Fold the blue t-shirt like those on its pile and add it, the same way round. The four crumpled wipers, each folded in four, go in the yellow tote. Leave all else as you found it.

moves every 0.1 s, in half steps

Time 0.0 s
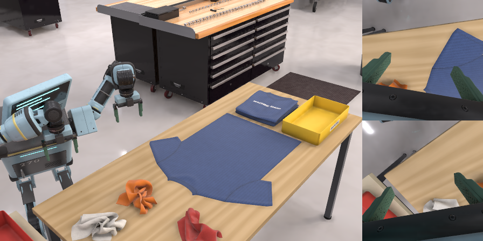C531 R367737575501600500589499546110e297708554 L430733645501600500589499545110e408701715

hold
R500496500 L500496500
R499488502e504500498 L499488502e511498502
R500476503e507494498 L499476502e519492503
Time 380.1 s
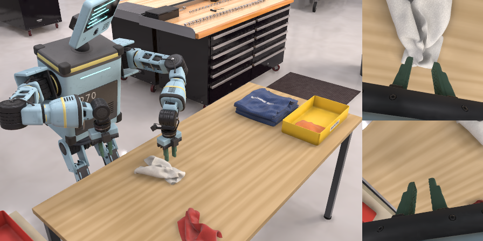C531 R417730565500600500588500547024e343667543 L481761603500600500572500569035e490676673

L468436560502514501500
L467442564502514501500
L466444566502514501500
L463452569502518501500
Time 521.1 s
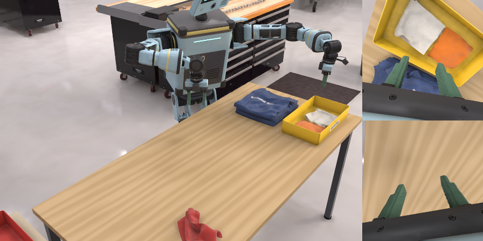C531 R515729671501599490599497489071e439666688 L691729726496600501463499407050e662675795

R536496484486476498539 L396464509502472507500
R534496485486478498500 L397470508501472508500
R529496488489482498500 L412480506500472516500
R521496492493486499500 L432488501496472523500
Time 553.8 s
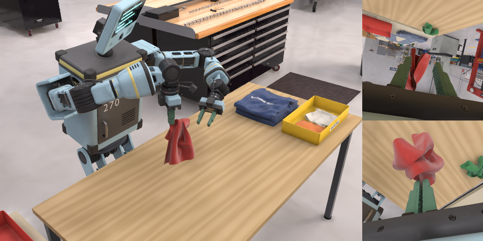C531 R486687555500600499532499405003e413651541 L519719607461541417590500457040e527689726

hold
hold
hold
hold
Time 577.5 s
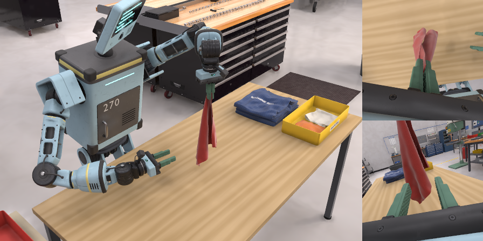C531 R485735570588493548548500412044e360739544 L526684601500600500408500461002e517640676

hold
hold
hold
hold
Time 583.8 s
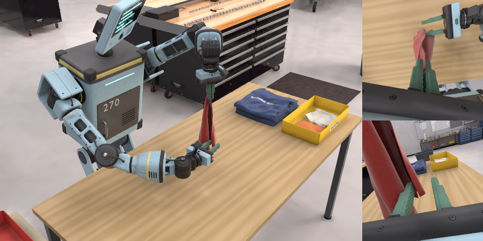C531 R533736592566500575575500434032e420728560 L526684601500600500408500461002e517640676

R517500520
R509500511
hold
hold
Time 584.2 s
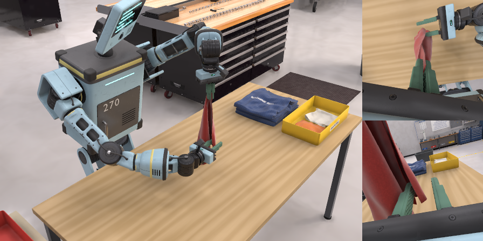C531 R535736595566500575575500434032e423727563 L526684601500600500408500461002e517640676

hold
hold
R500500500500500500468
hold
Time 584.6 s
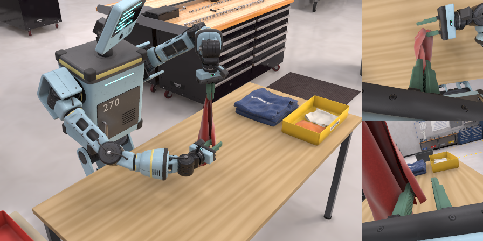C531 R535736595566500575575500434027e423727563 L526684601500600500408500461002e517640676

hold
hold
hold
hold
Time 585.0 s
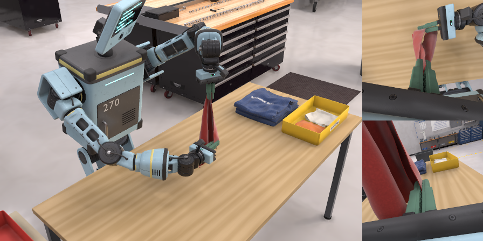C531 R535736595566500575575500434002e423727563 L526684601500600500408500461002e517640676

hold
hold
hold
hold
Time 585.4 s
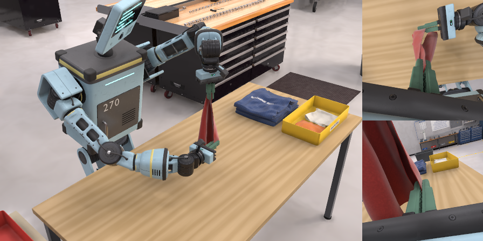C531 R535736595566500575575500434002e423727563 L526684601500600500408500461002e517640676

hold
hold
hold
hold
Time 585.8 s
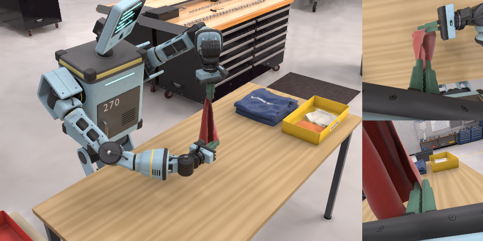C531 R535736595566500575575500434002e423727563 L526684601500600500408500461002e517640676

hold
hold
hold
hold
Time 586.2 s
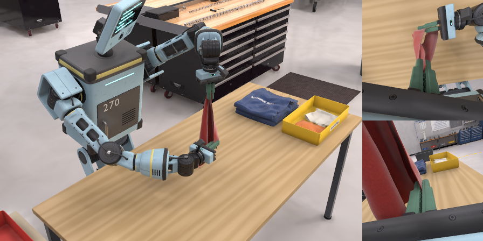C531 R535736595566500575575500434002e423727563 L526684601500600500408500461002e517640676

hold
hold
hold
hold
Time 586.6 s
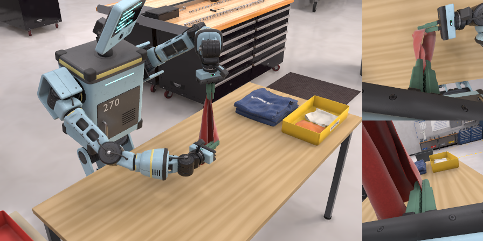C531 R535736595566500575575500434002e423727563 L526684601500600500408500461002e517640676

hold
hold
hold
hold
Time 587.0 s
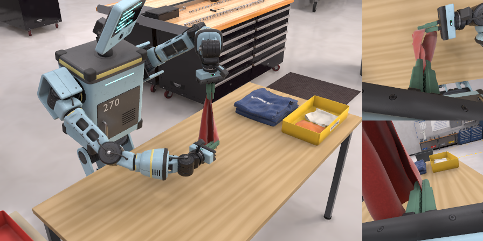C531 R535736595566500575575500434002e423727563 L526684601500600500408500461002e517640676

hold
hold
hold
hold
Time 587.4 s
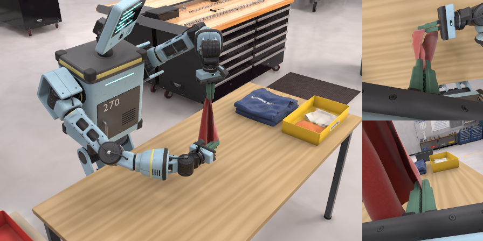C531 R535736595566500575575500434002e423727563 L526684601500600500408500461002e517640676

hold
hold
hold
hold
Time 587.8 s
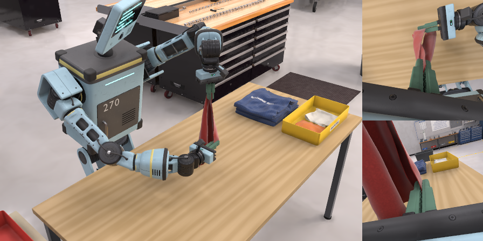C531 R535736595566500575575500434002e423727563 L526684601500600500408500461002e517640676

hold
hold
hold
hold
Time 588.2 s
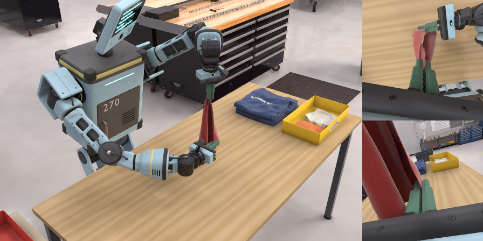C531 R535736595566500575575500434002e423727563 L526684601500600500408500461002e517640676

hold
hold
hold
hold
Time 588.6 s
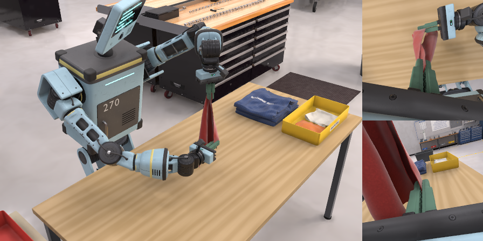C531 R535736595566500575575500434002e423727563 L526684601500600500408500461002e517640676

hold
hold
hold
hold
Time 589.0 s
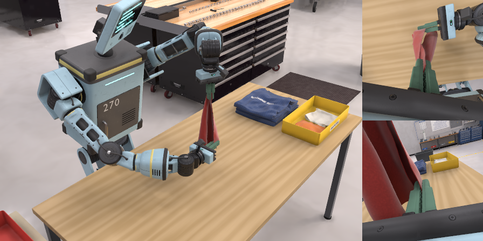C531 R535736595566500575575500434002e423727563 L526684601500600500408500461002e517640676

hold
hold
hold
hold
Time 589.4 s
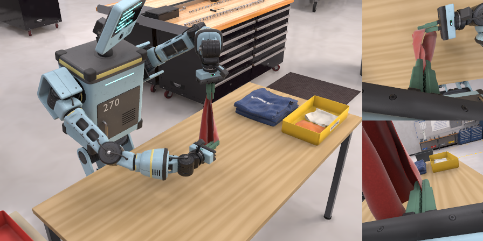C531 R535736595566500575575500434002e423727563 L526684601500600500408500461002e517640676

hold
hold
hold
hold
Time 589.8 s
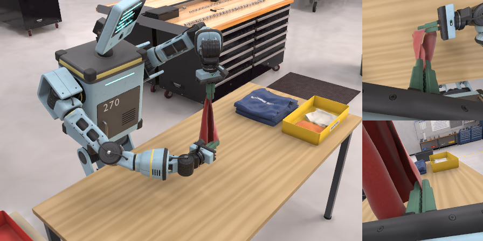C531 R535736595566500575575500434002e423727563 L526684601500600500408500461002e517640676

hold
hold
hold
hold
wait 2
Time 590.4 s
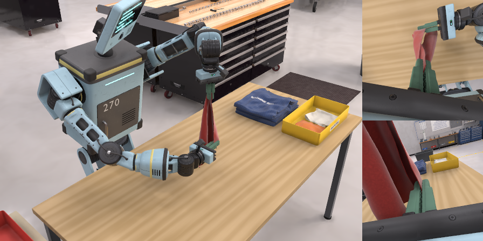C531 R535736595566500575575500434002e423727563 L526684601500600500408500461002e517640676

R497500495496500502500 L500500500500508500500
R495500490495498503500 L500500500500516500500
R493500483493498505500 L499500502500526500500
R490502478493498508500 L499502502500534500500
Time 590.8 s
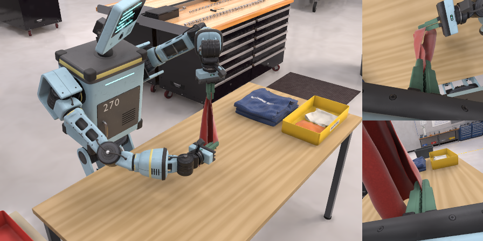C531 R534736592565505576576500435002e422726560 L526684601500600499403500475002e518640676

R489502477492498506500 L502502501500538500500
R489500479492498506500 L502502501502538501500
R489498479492498506500 L502502501502538501500
R489498477491498508500 L502504501500538500500e502500501
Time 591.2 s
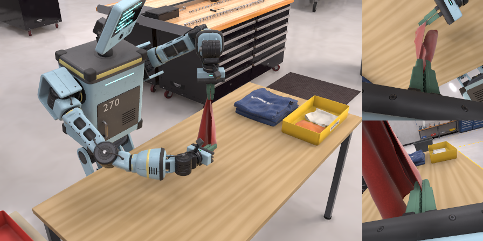C531 R531736588564512576577500436002e420723555 L527685601500600500400500503002e519642676

R490498478491498508500 L502504501500538500500
R490498478492498506500 L499502502500536500500
R490496478492498506500 L500502500500538500500
R490498478491498508500 L502504501501538498500
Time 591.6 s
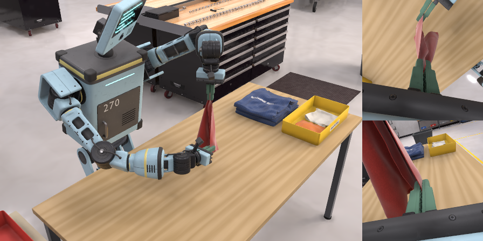C531 R529736583562521576577500437002e418720551 L527686601500600500405500531002e519643676

R490498478491496508500 L502506501501538498500
R490496481491496508500 L500504500500536500500
R490498478488496508500 L502506501502536501500
R490496478486496509500 L502506501500538500500
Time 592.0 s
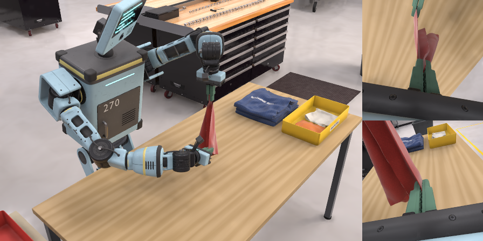C531 R527735578558530575579499439002e418716547 L527687602500600500417500556002e520645676

R489496479486496509500 L502506501500538500500
R490494481486496509500 L502508501500538500500
R490494478486496509500 L502508501500538500500
R490492478486496509500e503462487 L500508500500538500500
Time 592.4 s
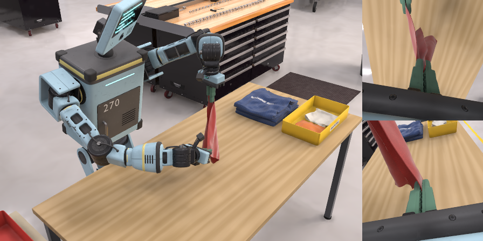C531 R525734574554542573581499441002e418710544 L527688602500600500436501577002e522647677

R489492479486496509500 L501510498502536501500
R490490481486496509500 L503510500502536501500
R490492481485496511500 L502512501500538500500
R490490478485496511500 L502510501500538500500
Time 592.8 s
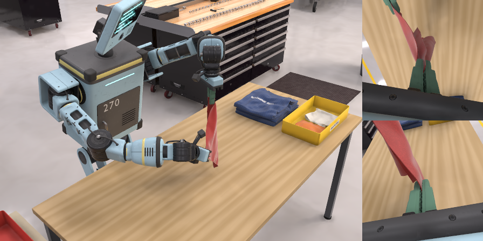C531 R522732570548553570582499443002e419702542 L528691602500600500460500592002e523649677

R489488479485496511500 L502510501500538500500
R487490481486496509500 L503510500500538500500e502502501
R489490479484496510500 L503510500500538500500
R487488478482494511500 L500512500500536500500
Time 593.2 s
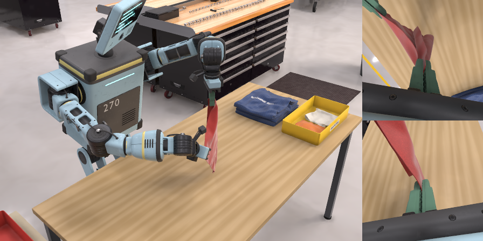C531 R520729565542564564584500446002e420696541 L528693602500600500488500599002e523650677

R489486477479494511500 L502514501500538500500
R487486478479494511500 L502514501500538500500
R489486479481494510500 L502514501501538498500
R487486478482496511500 L503514500501538498500
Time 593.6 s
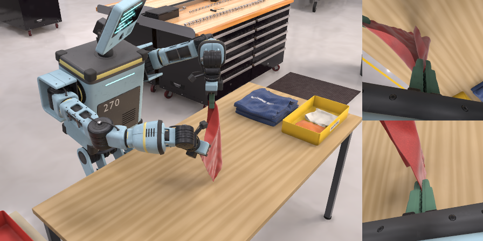C531 R517726560534576556586499449002e422689541 L528696602500600500516500599002e524653677

R487484478482496511500 L503514500500536500500
R487484481479494511500 L503516500500536500500
R489484482479494511500 L502516501500538500500
R489484482479494511500 L502516501500538500500
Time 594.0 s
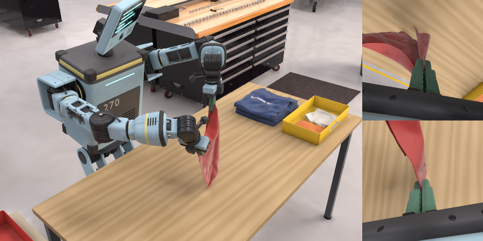C531 R514723556525586545588499452002e424682543 L529699602500600500543500590002e525656677

R489484482481494510500 L502516501500538500500
R489484479478494510500 L501516498500538500500
R487484481478494510500 L501518498500538500500
R489482482477494511500 L502520501502538501500
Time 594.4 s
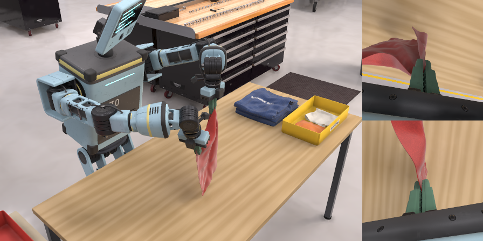C531 R512719552517593532590499456002e426676545 L529703602500600500566500575002e526659677

R490482484477496511500 L502520501502536501500e502506501
R490482484477496511500 L503518500500536500500
R490482484478494510500 L503518500498538499500
R490484484476494509500 L502522501500538500500
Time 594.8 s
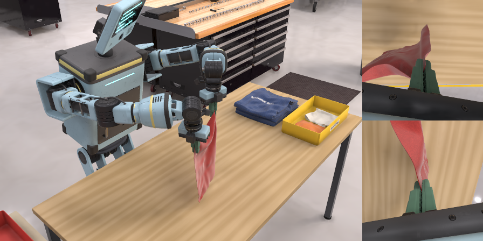C531 R510715549508598516591499459002e429670549 L530707602500600500584500554002e527661678

R490482484476494509500 L500522500500538500500
R491482486478494510500 L500520500500536500500
R492484488482496508500 L502516501500530500500
R495488493486496507500 L502512501500522500500
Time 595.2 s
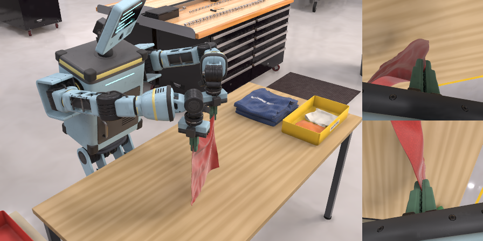C531 R508712546501600502593500463002e431666552 L530711602500600500595500531002e528664678

R498494496492498503500 L500506500
L498502499501504498500
hold
L501500498500500500500
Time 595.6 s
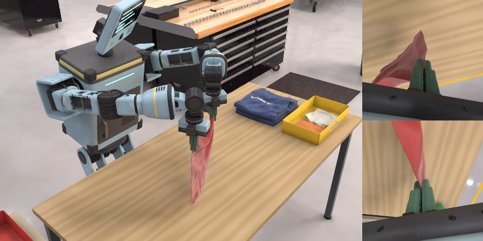C531 R508711546500600499593500463002e431665553 L530712602500600500596500528002e528664678

hold
L500500500
hold
hold
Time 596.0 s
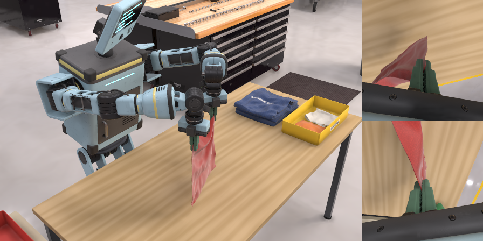C531 R508711546500600499593500463002e431665553 L530712602500600500596500529002e528664678

hold
hold
hold
hold
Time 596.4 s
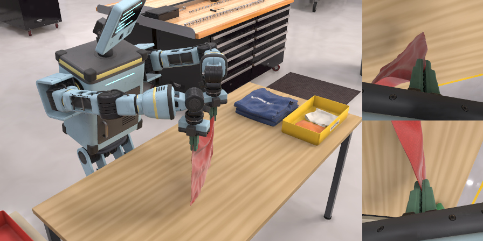C531 R508711546500600499593500463002e431665553 L530712602500600500596500529002e528664678

hold
hold
hold
hold
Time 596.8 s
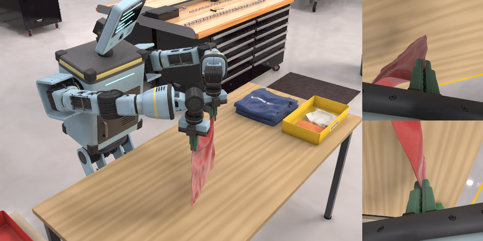C531 R508711546500600499593500463002e431665553 L530712602500600500596500529002e528664678

hold
hold
hold
hold
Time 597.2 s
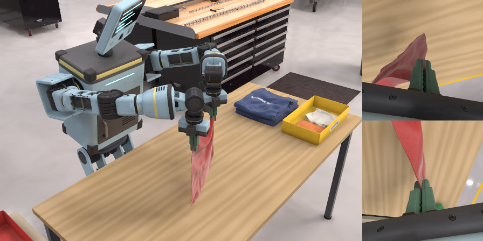C531 R508711546500600499593500463002e431665553 L530712602500600500596500529002e528664678

hold
hold
hold
hold
